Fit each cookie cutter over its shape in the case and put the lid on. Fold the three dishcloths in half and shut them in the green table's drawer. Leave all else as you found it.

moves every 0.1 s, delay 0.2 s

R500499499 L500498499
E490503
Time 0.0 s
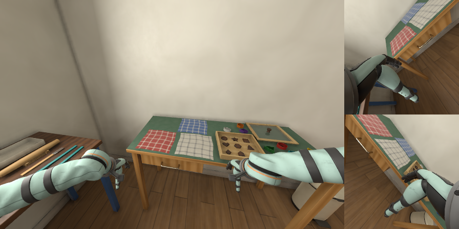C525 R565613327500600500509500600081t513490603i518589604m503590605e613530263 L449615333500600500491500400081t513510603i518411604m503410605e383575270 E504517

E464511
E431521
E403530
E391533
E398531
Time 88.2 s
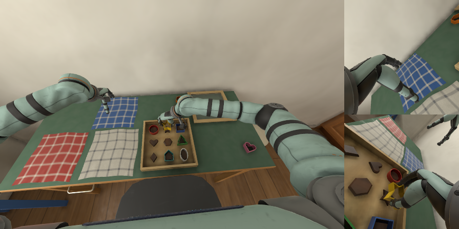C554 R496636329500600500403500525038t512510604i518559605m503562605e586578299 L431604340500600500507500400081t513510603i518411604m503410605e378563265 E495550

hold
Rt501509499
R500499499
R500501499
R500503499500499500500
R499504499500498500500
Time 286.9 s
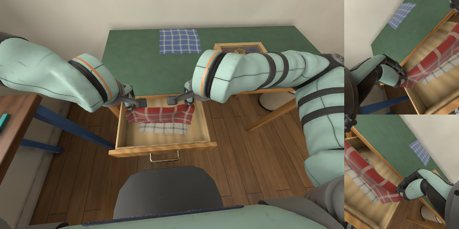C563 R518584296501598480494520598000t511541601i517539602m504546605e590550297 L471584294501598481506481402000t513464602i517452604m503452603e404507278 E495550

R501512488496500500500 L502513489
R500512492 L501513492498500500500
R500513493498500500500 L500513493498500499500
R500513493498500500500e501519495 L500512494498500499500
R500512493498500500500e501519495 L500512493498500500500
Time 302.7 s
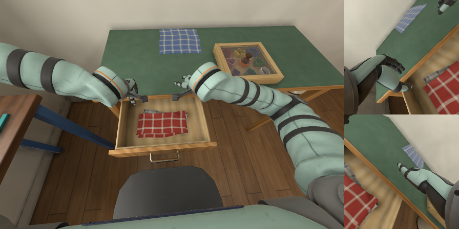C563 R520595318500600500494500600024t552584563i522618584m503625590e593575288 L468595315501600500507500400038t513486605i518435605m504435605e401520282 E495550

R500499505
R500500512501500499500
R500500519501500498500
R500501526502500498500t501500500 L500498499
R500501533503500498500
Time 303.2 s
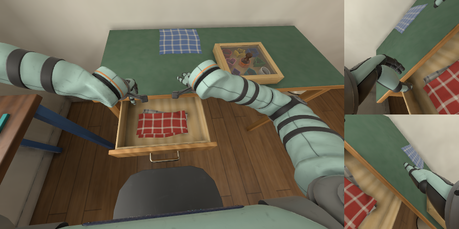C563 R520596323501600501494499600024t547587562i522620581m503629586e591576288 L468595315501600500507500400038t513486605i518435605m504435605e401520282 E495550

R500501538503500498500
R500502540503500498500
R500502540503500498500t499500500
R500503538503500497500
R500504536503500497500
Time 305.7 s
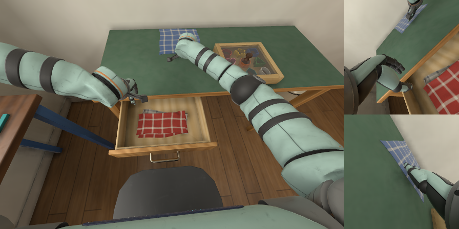C563 R521613388515598511493490599025t546587562i522620581m503629586e561567299 L468595315501600500507500400038t513486605i518435605m504435605e401520281 E495550

hold
R501498498
hold
R501498498
hold
R501498498
hold
R501500498
R500502497
R500501497
R501500497
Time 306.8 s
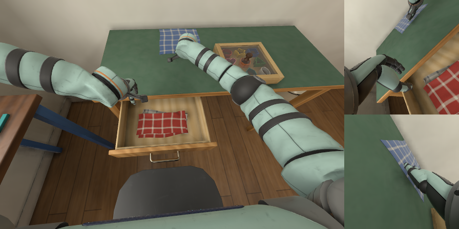C563 R522614388515598511493490599025t546587562i522620581m503629586e561567299 L468595315501600500507500400038t513486605i518435605m504435605e401520281 E495550

R501500498
R500500498
R500500498
R501500498
R501500498
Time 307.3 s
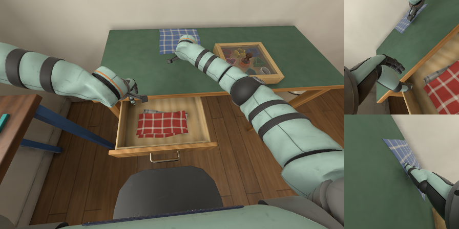C563 R522615388515598511493490599025t546587562i522620581m503629586e561568299 L468595315501600500507500400038t513486605i518435605m504435605e401520281 E495550

R501501498
R501501496
R501501493
R501501490i500500501m501499501
R501500488
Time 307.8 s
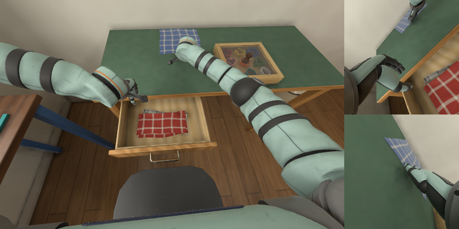C563 R522616386515598512493489599026t546587562i522621580m503630584e562569299 L468595315501600500507500400038t513486605i518435605m504435605e401520281 E495550

R502500485i500498503
R502500483m501497503
R502500482i500497503
R502500481i501497504m500496504
R502500481m500497504
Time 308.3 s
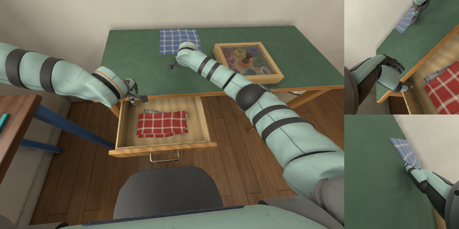C563 R522616379515598512493489599026t546587562i522621581m504630584e569574296 L468595315501600500507500400038t513486605i518435605m504435605e401520281 E495550

R502501482m500497505
R502501482m500496505
R502501482m501495506
R502501483m501495505
R502501486m501494506
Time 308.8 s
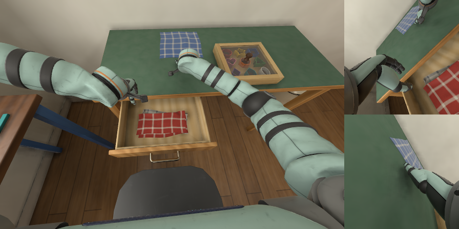C563 R523616370515598513493488599026t546587562i523621581m503631584e575578293 L468595315501600500507500400038t513486605i518435605m504435605e401520282 E495550

R502501489m501494507
R501501492
R501501495m500493508
Ri500497502
Rm500492508
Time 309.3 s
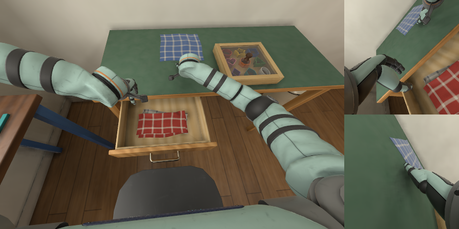C563 R523617365515598513493488599026t546587562i523622580m504631583e578580291 L468595315501600500507500400038t513486605i518435605m504435605e401520282 E495550

Ri500498501m501493508
R501500498i500496503m501492509
R501497499m501491509
R501494499i500496504
R500492499i500498502m500492508
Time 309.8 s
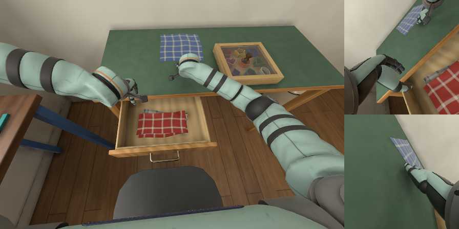C563 R523616365515598513493488599024t546587562i523619581m504629585e578580291 L468595315501600500507500400038t513486605i518435605m504435605e401520282 E495550

R500491501i500500501
R500490508497500500500i500502499m500496503
R499491515496501501500m500500499
R498491518495501501500i500502499m500505495
R498492518495500501500i500502499
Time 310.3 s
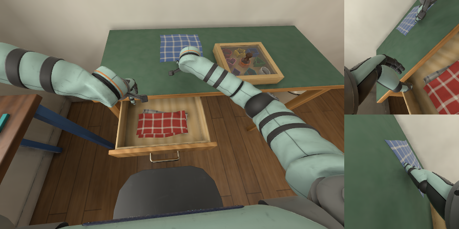C563 R523612370514599507494494600021t546587562i523619582m504622591e575577294 L468595315501600500507500400038t513486605i518435605m504435605e401520282 E495550

R499496514497500501500m500504497
R500500508499500500500m500503497
R500502505
R500504504
R500505504
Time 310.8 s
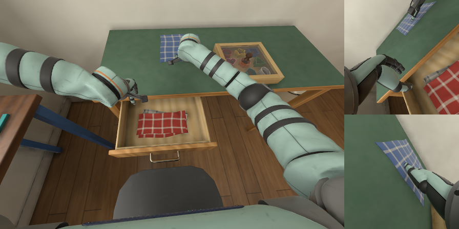C563 R522612376514599503494498600025t546587562i523621581m504629586e569572297 L468595315501600500507500400038t513486605i518435605m504435605e401520281 E495550

R500505504
hold
R500500499
R501500499
Rm500499501
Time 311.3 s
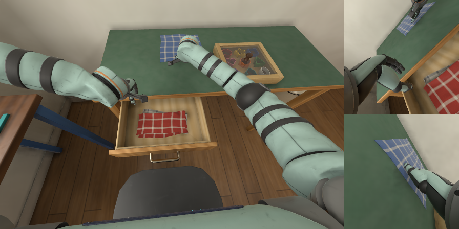C563 R522614378514599503494497600025t546587562i522621581m504629585e567572297 L468595315501600500507500400038t513486605i518435605m504435605e401520282 E495550

hold
Ri500500499
R501500499i500500499m500499502
hold
R501501499i500500499
Ri500500498
Ri500500498
Ri500499498m501499501
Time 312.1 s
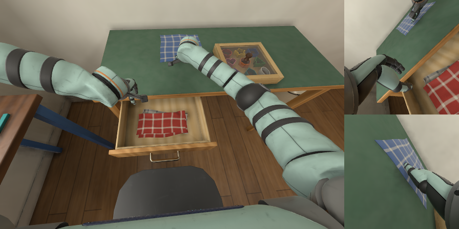C563 R522614378514599504494496600025t546587562i522620582m503629585e567573297 L468595316501600500507500400038t513486605i518435605m504435605e401520282 E495550

Ri501500497
R501500499i501501495
Ri501502497m501498502
R501500497i500502499
R501500495i500499503
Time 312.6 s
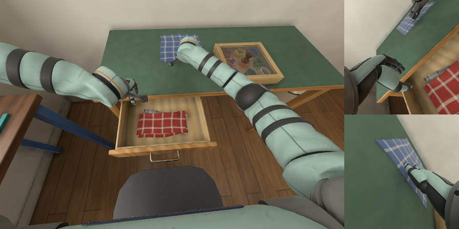C563 R522614378514599504494497600026t546587562i523621578m503630585e567573297 L468595315501600500507500400038t513486605i518435605m504435605e401520282 E495550

R501500492i500500501m501497503
R501499490i500499503m501496504
R501499487
R501500485m501495505
R502500484i500499501
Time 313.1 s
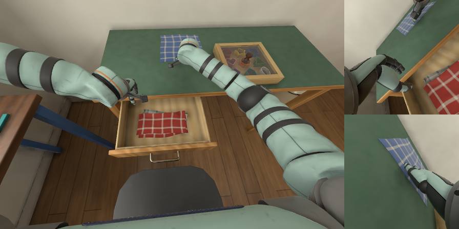C563 R522614374514599504494497600026t546587562i523622580m504630584e570575295 L468595315501600500507500400038t513486605i518435605m504435605e401520281 E495550

R502500483i500499500m500496505
R502501483m500496505
R502501483
R502501482m500495506
R502501482
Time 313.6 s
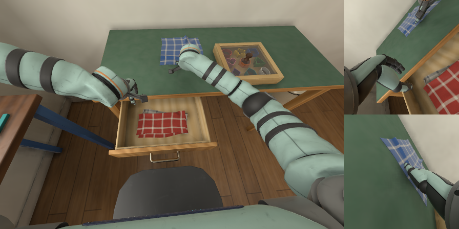C563 R523615366514599504494496600026t546587562i522622580m504630584e575579292 L468595315501600500507500400038t513486605i518435605m504435605e401520282 E495550

R502501482i500500499m500494506
R502501482i500499499m500494507
R502501483i500499499
R502501485i500499498m501494507
R501502487i501500497
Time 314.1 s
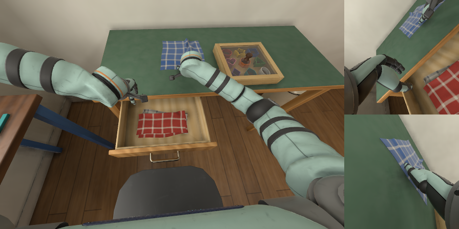C563 R523615357514599505494496600026t546587562i522622580m503630584e580582289 L468595315501600500507500400038t513486605i518435605m504435605e401520282 E495550

R501501489m501493508
R501501492i501500499m501492508
Ri500502499
Ri500502500m501491509
Ri500500501m501491510
